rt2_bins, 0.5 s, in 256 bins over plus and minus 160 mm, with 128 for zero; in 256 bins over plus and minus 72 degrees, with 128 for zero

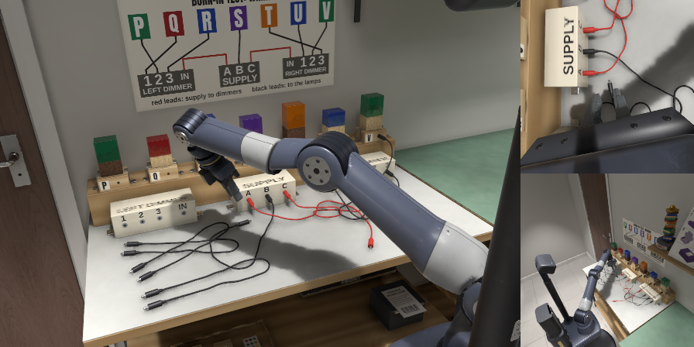R 606 311 103, 11 -41 -91, -97 -25 0, 24. Base. Camera -345 546 621, 86 -28 -43, -33 -94 -5

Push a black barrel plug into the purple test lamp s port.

0 126 130 126 128 128 120 200 128 128 128
